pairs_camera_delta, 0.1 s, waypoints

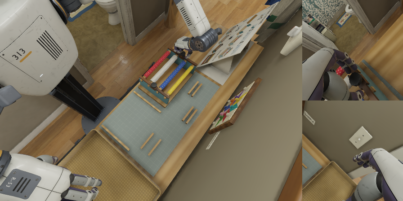R -172 162 333, 2 37 93, 90 41 -18, 96, tips 15 -12 123, 21 106 124, 4 106 125, -13 107 122, -28 104 102. L 174 -257 810, 2 37 93, 56 77 -31, 43, tips 15 -18 124, 24 -76 125, 6 -76 125, -10 -40 66, -22 -39 60. Base. Camera 802, -2 -37 -93

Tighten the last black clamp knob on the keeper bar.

R: position x=+0 y=-2 z=+0 thumb thumb_x=+0 thumb_y=+0 thumb_z=+0 | L: position x=-1 y=-1 z=+1 rotation rx=+0.2 ry=-0.2 rz=+0.3 grip=+1 thumb thumb_x=+0 thumb_y=+0 thumb_z=+0 ring ring_x=+0 ring_y=+0 ring_z=-1 little little_x=+0 little_y=+0 little_z=-1 | base forward=+0 left=+0 turn_left=+0.0
